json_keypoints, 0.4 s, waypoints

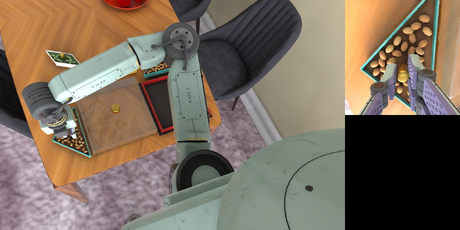R 517 296 791, 0 0 -100, 7 -100 0, 14. Base. Camera 236 164 1544, 30 -29 -91, -31 -93 19
{"arm": {"points": [516.4, 296.0, 910.8, 515.4, 313.3, 790.9, 517.7, 279.6, 790.8]}, "base": [0.0, 0.0, 0.000]}

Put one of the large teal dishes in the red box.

{"arm": {"points": [516.9, 290.5, 999.4, 516.4, 301.2, 879.4, 517.8, 280.8, 879.4]}}
